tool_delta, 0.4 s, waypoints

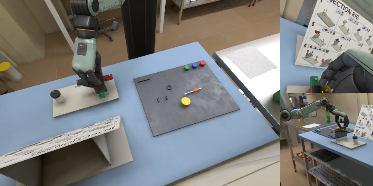R -194 470 367, 1 100 0, -23 0 -97, 14, tips 18 40 147, 31 70 149, 8 77 149, -13 49 74. Base. Camera 600, -4 85 53, 100 4 0

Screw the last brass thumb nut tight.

R500502500500499556486t507525490i497489495m499485494r500502495 B500500499
